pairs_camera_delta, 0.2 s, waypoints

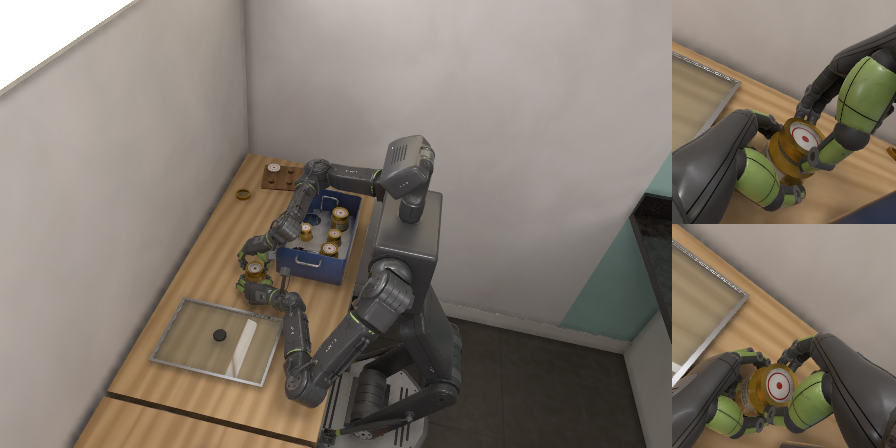R -264 141 1665, -9 73 68, -96 -23 13, 51, tips 16 13 124, 24 80 126, 5 79 125, -10 43 56, -22 42 51. L -269 181 1699, -19 -29 94, 98 -5 18, 61, tips 15 -9 124, 23 -84 125, 6 -85 125, -10 -43 56, -22 -42 51. Base. Camera 1348, 9 -73 -68

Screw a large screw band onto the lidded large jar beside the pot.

R: position x=-1 y=+2 z=+0 rotation rx=-2.3 ry=+19.1 rz=+17.6 grip=-15 thumb thumb_x=+3 thumb_y=+32 thumb_z=-8 index index_x=-2 index_y=-16 index_z=-2 middle middle_x=+1 middle_y=-16 middle_z=-4 ring ring_x=+0 ring_y=+0 ring_z=+0 little little_x=+0 little_y=+0 little_z=+0 | L: position x=+0 y=+0 z=+0 rotation rx=+0.1 ry=+0.0 rz=+0.0 grip=-14 thumb thumb_x=+3 thumb_y=-31 thumb_z=-6 index index_x=-1 index_y=+16 index_z=-2 middle middle_x=+0 middle_y=+15 middle_z=-3 ring ring_x=+0 ring_y=+0 ring_z=+0 little little_x=+0 little_y=+0 little_z=+0 | base forward=+0 left=+0 turn_left=+0.0
